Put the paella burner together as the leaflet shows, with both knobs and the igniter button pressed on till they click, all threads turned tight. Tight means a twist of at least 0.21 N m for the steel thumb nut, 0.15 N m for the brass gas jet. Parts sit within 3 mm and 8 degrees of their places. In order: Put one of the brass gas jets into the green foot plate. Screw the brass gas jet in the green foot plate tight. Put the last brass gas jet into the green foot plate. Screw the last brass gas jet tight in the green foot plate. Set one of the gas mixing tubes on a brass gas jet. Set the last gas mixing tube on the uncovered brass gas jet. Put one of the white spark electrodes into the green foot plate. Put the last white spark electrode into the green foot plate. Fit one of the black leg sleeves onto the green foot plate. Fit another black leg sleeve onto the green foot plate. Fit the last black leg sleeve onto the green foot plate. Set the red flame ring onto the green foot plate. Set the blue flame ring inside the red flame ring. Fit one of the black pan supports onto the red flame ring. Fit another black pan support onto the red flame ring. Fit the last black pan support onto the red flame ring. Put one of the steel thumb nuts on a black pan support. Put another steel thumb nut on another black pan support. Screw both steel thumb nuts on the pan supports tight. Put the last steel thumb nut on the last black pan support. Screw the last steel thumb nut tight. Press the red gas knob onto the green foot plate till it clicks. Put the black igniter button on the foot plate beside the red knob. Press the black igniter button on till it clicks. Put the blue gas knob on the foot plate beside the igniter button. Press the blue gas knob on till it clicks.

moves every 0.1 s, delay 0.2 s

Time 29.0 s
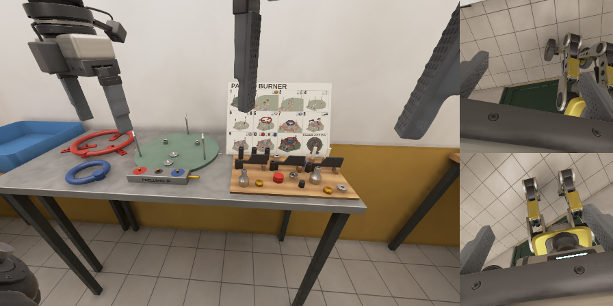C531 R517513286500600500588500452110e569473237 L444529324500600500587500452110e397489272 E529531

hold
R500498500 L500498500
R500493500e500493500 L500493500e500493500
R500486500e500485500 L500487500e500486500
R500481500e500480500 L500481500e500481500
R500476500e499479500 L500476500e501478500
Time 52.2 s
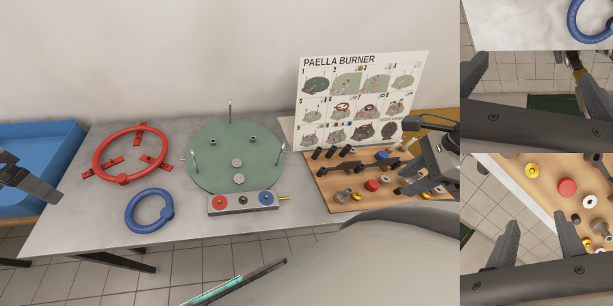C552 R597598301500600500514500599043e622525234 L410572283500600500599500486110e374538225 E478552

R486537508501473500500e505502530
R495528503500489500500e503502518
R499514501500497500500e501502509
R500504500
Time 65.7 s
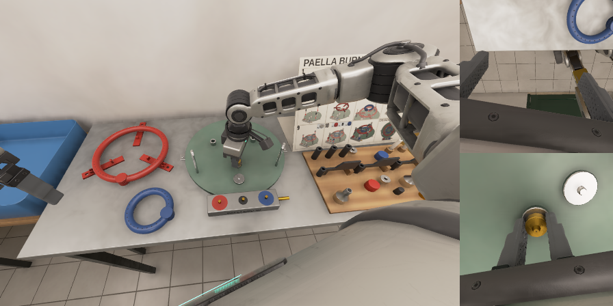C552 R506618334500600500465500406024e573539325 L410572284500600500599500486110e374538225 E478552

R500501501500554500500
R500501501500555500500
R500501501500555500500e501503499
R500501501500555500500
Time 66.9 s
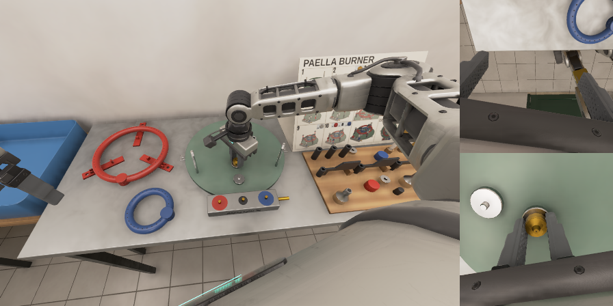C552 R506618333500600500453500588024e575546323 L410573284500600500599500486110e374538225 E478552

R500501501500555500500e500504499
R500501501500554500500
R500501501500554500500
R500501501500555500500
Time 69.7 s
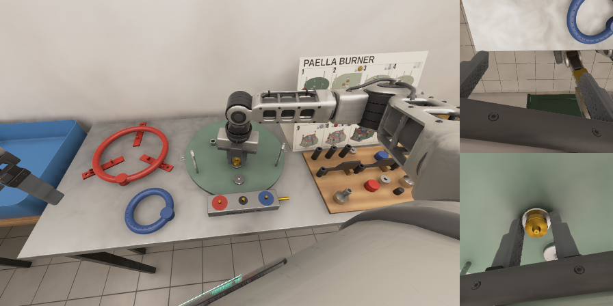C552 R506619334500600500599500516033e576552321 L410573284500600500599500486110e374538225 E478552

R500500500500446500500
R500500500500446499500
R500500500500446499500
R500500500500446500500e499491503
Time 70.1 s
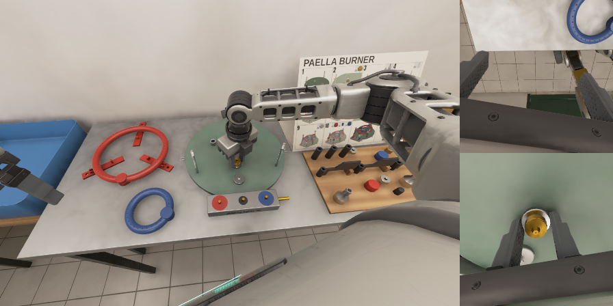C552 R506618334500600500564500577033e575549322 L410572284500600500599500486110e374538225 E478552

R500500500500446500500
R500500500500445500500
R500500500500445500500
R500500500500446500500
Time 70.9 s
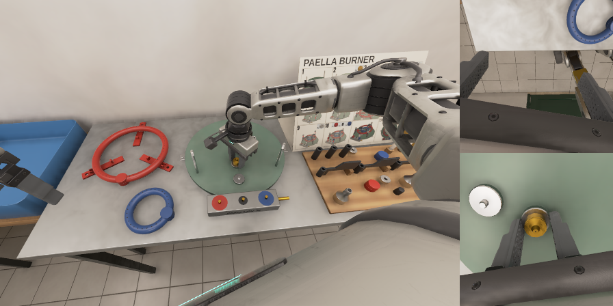C552 R506618333500600500418500557033e574544323 L410572284500600500599500486110e374538225 E478552

R500500500500446500500
R500500500500446500500
R500500500500446500500e498493502
R500500500500446500500
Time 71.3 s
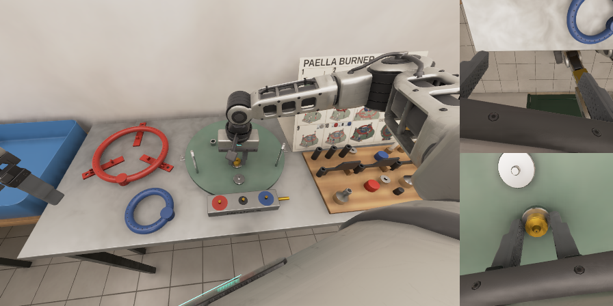C552 R506619334500600500402500479033e574543324 L410573284500600500599500486110e374538225 E478552

R500500500500446500500
R500500500500449500500
R500500500500468500500
hold
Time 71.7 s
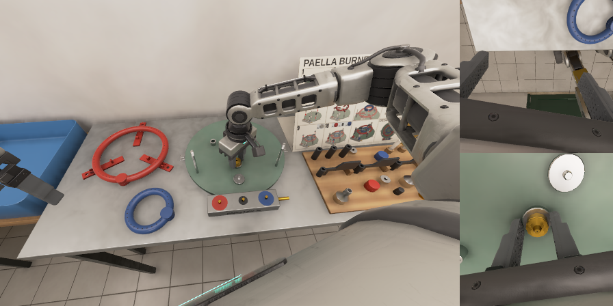C552 R506619334500600500456500410033e573540324 L410572284500600500599500486110e374538225 E478552

hold
R500500500500500500487
hold
hold
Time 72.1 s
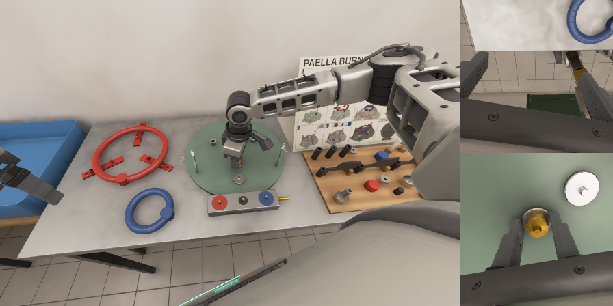C552 R506619334500600500465500406030e573540325 L410572284500600500599500486110e374538225 E478552

hold
R500500501500500500494
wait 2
R500500501500523500500
R500500501500546500500e500500500
R500500501500554500500
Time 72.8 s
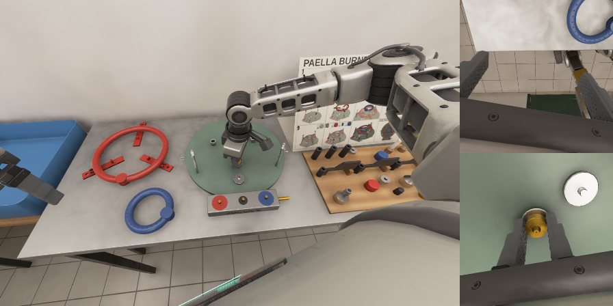C552 R506619333500600500453500412024e574541324 L410572284500600500599500486110e374538225 E478552

R500500501500555500500
R500500501500555500500
R500500501500554499500
R500500501500554499500
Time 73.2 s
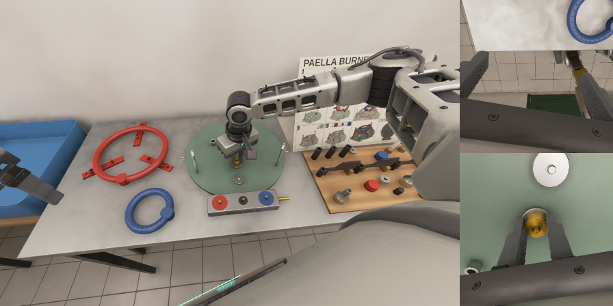C552 R506619333500600500406500465024e574542324 L410573284500600500599500486110e374538225 E478552

R500500501500554500500e501503499
R500500501500554500500
R500500501500554500500
R500500501501555500500
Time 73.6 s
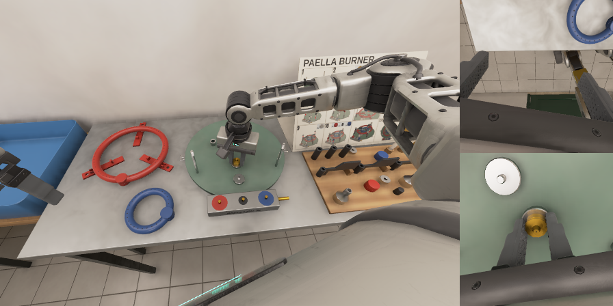C552 R506619333500600500415500553024e574545323 L410573284500600500599500486110e374538225 E478552

R500500501500555499500e500505499
R500500501500554500500
R500500501500554500500
R500500501500554500500e500504499
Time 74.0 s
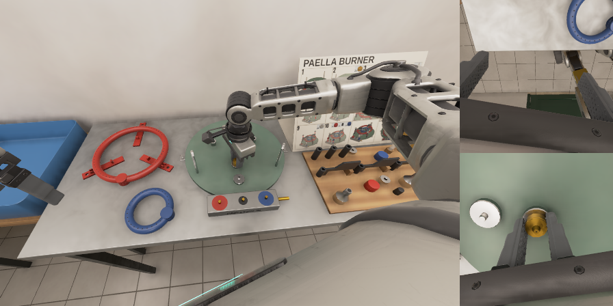C552 R506619333500600500472500596024e575547323 L410573284500600500599500486110e374538225 E478552

R500500501500554500500
R500500501500554500500
R500500501500555500500
R500500501500555500500e500503499
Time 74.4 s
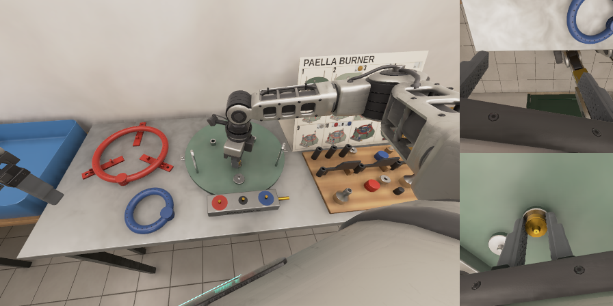C552 R506618333500600500551500586024e576549322 L410572284500600500599500486110e374538225 E478552

R500500501500554499500
R500500501500554499500
R500500501500554500500
R500501501501554500500
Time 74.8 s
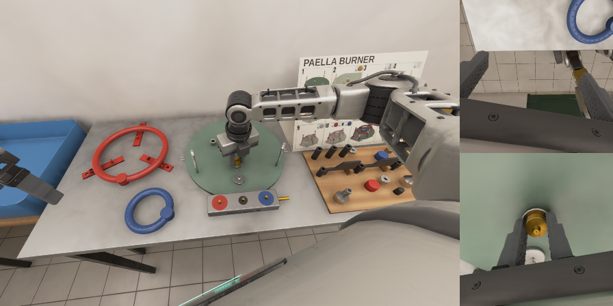C552 R506618333500600500598500521024e576552321 L410572284500600500599500486110e374538225 E478552

R500501501501554500500
R500501501500554500500e500505498
R500501501500555500500
R500501501500555500500
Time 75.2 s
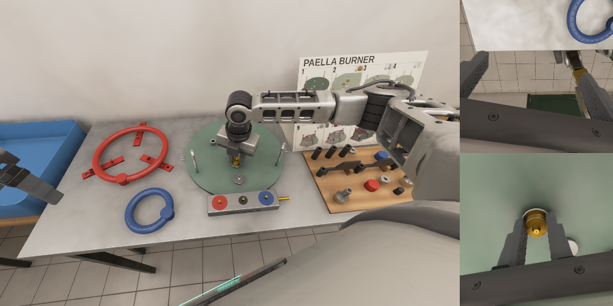C552 R506618333500600500582500443024e576555320 L410572284500600500599500486110e374538225 E478552

R500501501500550500510
R500501501500531499509
R500501499500511499500
hold
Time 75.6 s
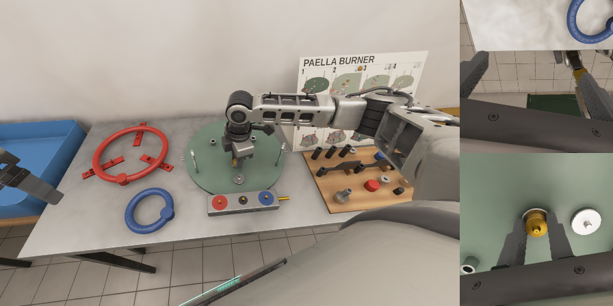C552 R506618334500600500517500402034e576558318 L410572284500600500599500486110e374538225 E478552

R499501499500496500500
R499501499500478500500e500493503
R499501499500458500500
R501501500500449500500
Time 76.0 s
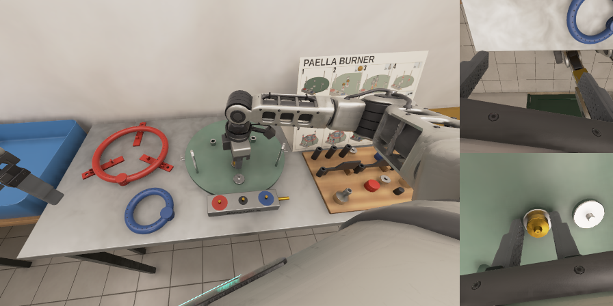C552 R506618334501600500522500402033e576557319 L410572284500600500599500486110e374538225 E478552

R501501500499448500500
R501501501500449500500
R501501501500449500500
R501501501500448500500e500491503
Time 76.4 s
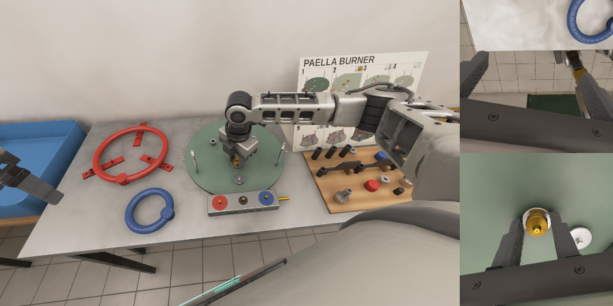C552 R505619333500600500583500444033e576555320 L410572284500600500599500486110e374538225 E478552

R501501501500448500500
R500501502500448500500
R500501499500448500500
R500501498500448500500
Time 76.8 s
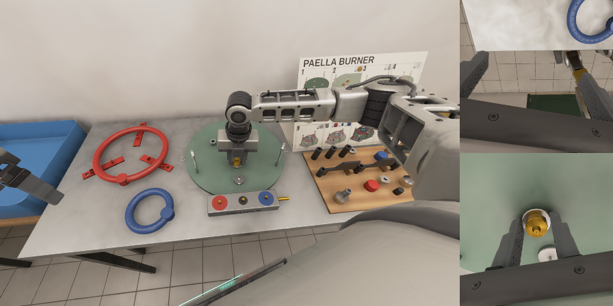C552 R506619334500600500596500528033e576552321 L410573284500600500599500486110e374538224 E478552

R501501498500448500500e499492503
R501501499500448500500
R501501500500449499500
R501501500500449499500
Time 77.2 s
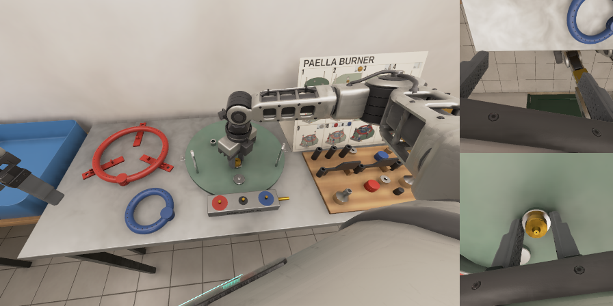C552 R506618334500600500556500583033e575548322 L410573283500600500599500486110e374538225 E478552

R501501500500452499500
R501501500500470500500
R500501500500489500481
hold
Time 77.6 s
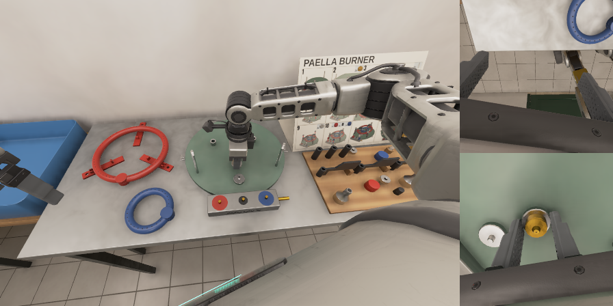C552 R506618333500600500488500599033e575547323 L410572284500600500599500486110e374538225 E478552

R500501501
hold
R500501501500513500500
R500501501500535500500e500501500
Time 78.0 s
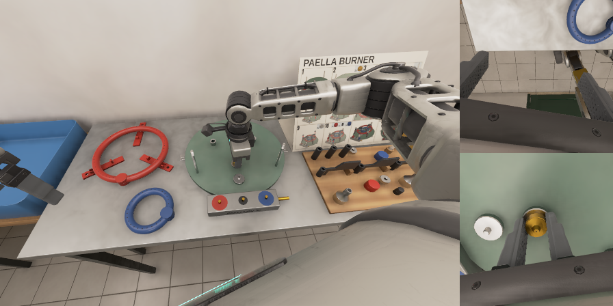C552 R506618333500600500486500599024e575547323 L410572284500600500599500486110e374538225 E478552

R500501501500550500500
R500501501500555500500
R500501501500543500500
R500501501500521500500
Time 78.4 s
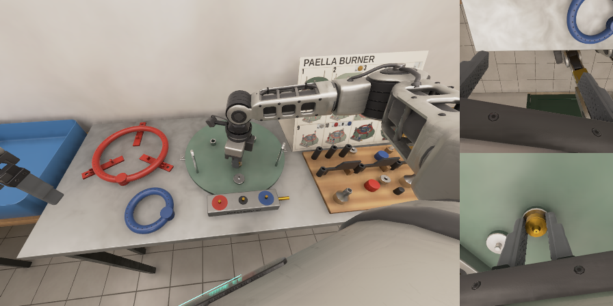C552 R506618333500600500552500585024e575548322 L410572284500600500599500486110e374538225 E478552

R500501501500507500500
hold
hold
R500501501500512500500
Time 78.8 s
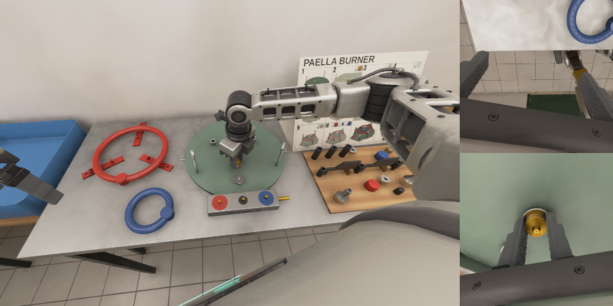C552 R506618333500600500561500579024e575549322 L410572284500600500599500486110e374538225 E478552

R500501501500522500500
R500501501500526500500
R500501501500526500500e499500500
R500501501500526500500
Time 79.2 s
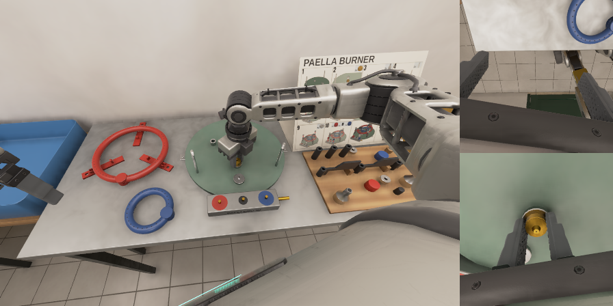C552 R506618333500600500579500561024e576550321 L410572284500600500599500486110e374538225 E478552

R500501501500527500500
R500501501500526500500
R500501501500526500500
R500501501500526500500
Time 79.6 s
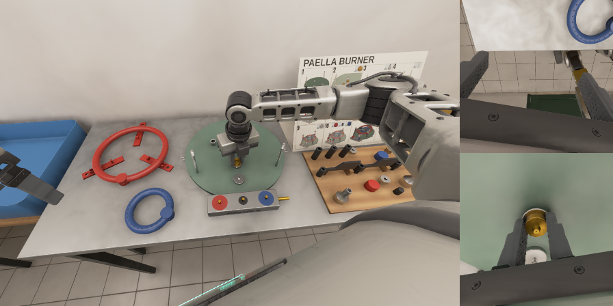C552 R506619333500600500596500527024e576551321 L410573284500600500599500486110e374538225 E478552

R500501501500526500500
R500501501500526500500
R500501501500527500500
R500501501500527500500
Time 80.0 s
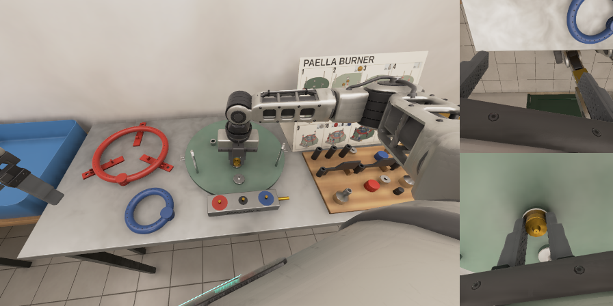C552 R506619333500600500599500489024e576553321 L410572284500600500599500486110e374538225 E478552

R500501501500525500500e500501500
R500501501500520500500
R500500500500498500500
hold
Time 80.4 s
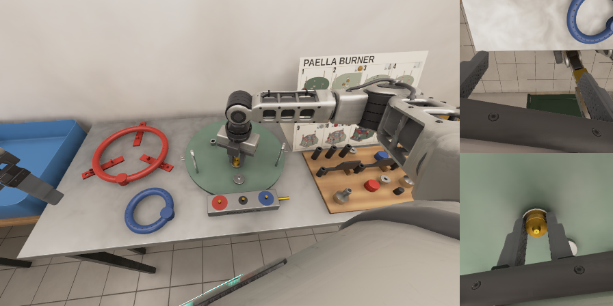C552 R506618333500600500591500458025e576554320 L410572284500600500599500486110e374538225 E478552

hold
hold
hold
R500500500500509500500
R500500500500517500500
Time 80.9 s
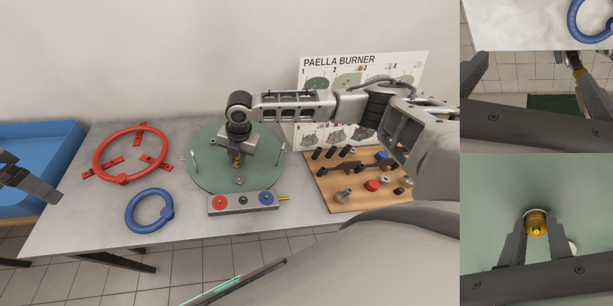C552 R506618333500600500593500463024e576553320 L410572284500600500599500486110e374538225 E478552

R500500500500521500500
R500500500500522500500
R500500500500522500500
R500500500500520500500
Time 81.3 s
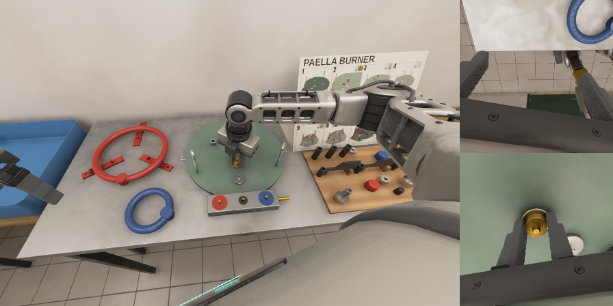C552 R506618333500600500580500440025e576555320 L410572284500600500599500486110e374538225 E478552

R500500500500513500500
hold
hold
R500500500500500500511
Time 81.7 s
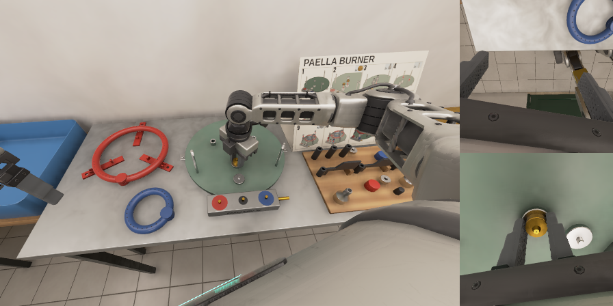C552 R506618333500600500567500426024e576556319 L410572284500600500599500486110e374538225 E478552

hold
hold
hold
hold
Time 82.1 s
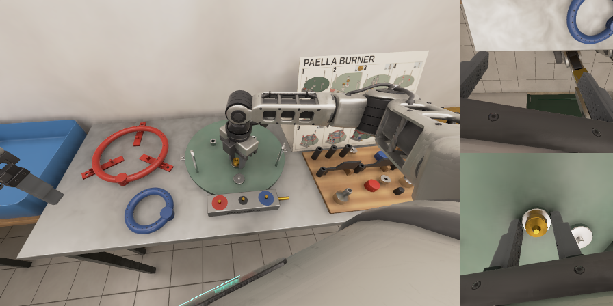C552 R506618333500600500567500425035e576556319 L410572284500600500599500486110e374538225 E478552

hold
R500491500
R501482500500499500508
R507476499500497500500
R517476496500493500500
R532481492500486500500
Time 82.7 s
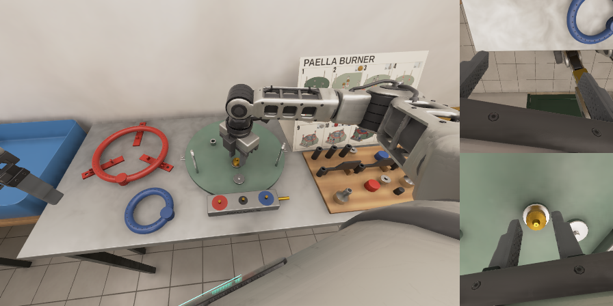C552 R507612333500600500568500427043e578553320 L410572284500600500599500486110e374538225 E478552

R546488489500479500500
R555493487500476500500
R558495485500474500500
R559496483499473500500
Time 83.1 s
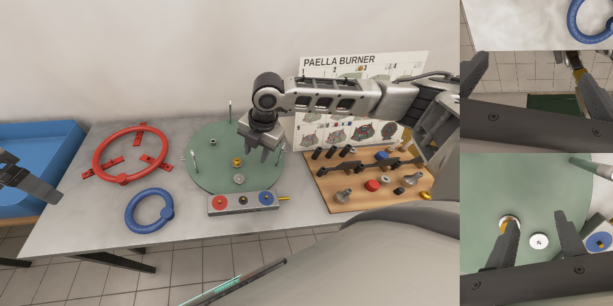C552 R526605329500600501586501449043e596546311 L410572284500600500599500486110e374538225 E478552

R559497483499474499500
R559497483500474499500
R559497483500473500500
R560497483500473500500
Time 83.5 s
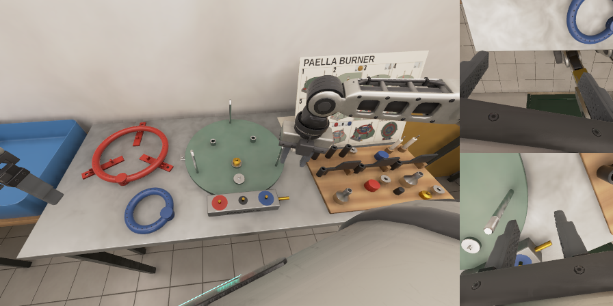C552 R551604321500600500599500487043e615534291 L410572284500600500599500486110e374538225 E478552

R560496484500474500500e516468443
R560496485500474499500
R560497485500473499500
R560499485499473499500
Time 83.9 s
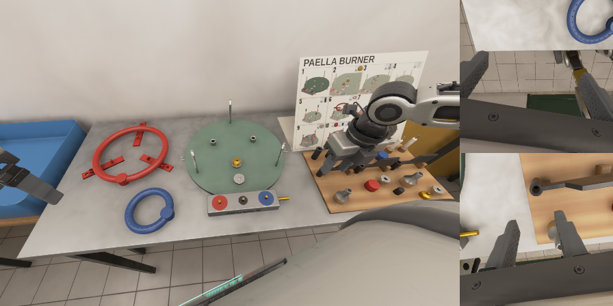C552 R578602314499600501596500526043e623519265 L410572284500600500599500486110e374538225 E478552

R560501487500473500500
R561501489500472500500e496488470
R561501490500472499500e497495477
R561502492500473499500e498499484
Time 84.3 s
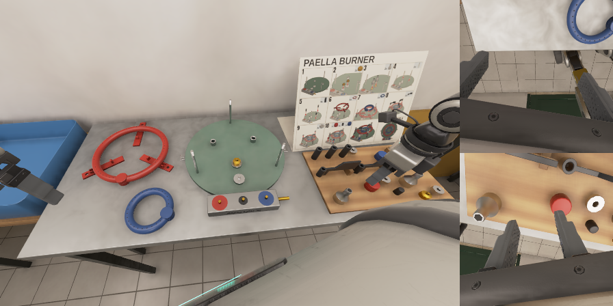C552 R608602308499600500575501566043e622510249 L410572284500600500599500486110e374538225 E478552

R560502494500474500500e499502490
R556502496500475500500e501507494
R550504498500478499500
R536512500500483499500
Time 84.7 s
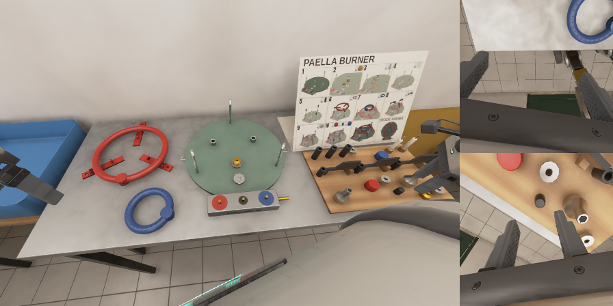C552 R633603305499600500545500589043e622511244 L410572284500600500599500486110e374538225 E478552

R523519500500489499500
R513523500500494499500
R507522501500497500500
R503513501500498500500
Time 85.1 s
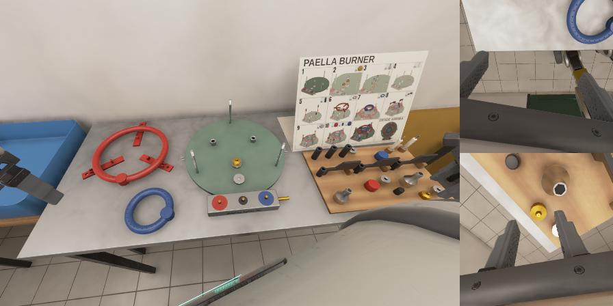C552 R643612305500600500532500595043e623516248 L410572284500600500599500486110e374538225 E478552

R500504500
hold
hold
R500510500
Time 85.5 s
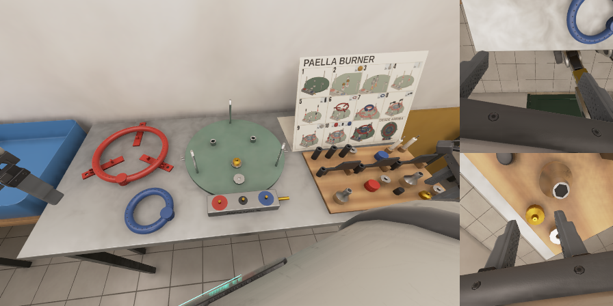C552 R643614305500600500531500595043e624518249 L410572284500600500599500486110e374538225 E478552

R499519499
R499517500
R500510500
hold
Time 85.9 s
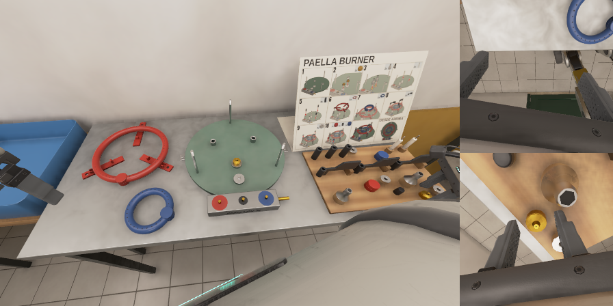C552 R643620305500600500531500595043e624519252 L410572283500600500599500486110e374538225 E478552

hold
R500500500500500500477
hold
hold
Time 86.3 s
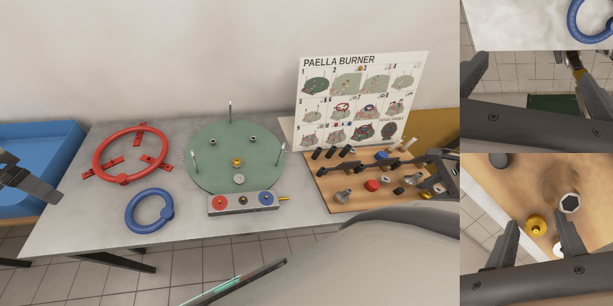C552 R643621305500600500531500595024e624520252 L410572284500600500599500486110e374538225 E478552

hold
hold
R500500499500500500494
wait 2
R500500500
R500499500
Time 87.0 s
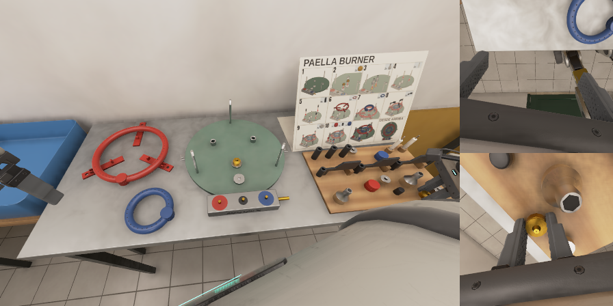C552 R643621305500600500531500595024e624520252 L410572284500600500599500486110e374538225 E478552

R500492500
R500483500
R499476500
R497473500500498500500
R487474499500491500500
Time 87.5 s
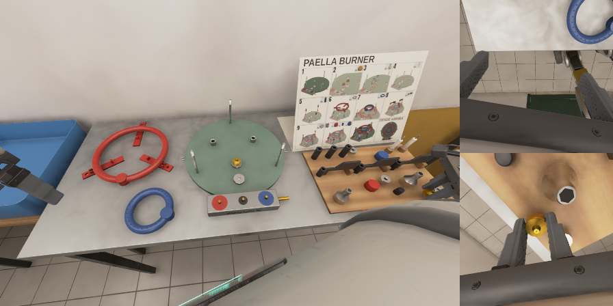C552 R643614305500600500531500595024e624517249 L410572284500600500599500486110e374538225 E478552

R474478497500483500500
R457484496500472500500e496491485
R444490497500463500500e497494489
R438494499500459500500
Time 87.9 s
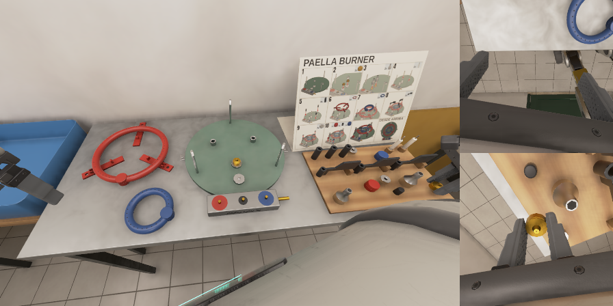C552 R628604303500600500497500600024e622512243 L410573284500600500599500486110e374538225 E478552

R436495501500458501500
R436495503500458501500
R436496505499457500500e505507521
R436497507499457500500
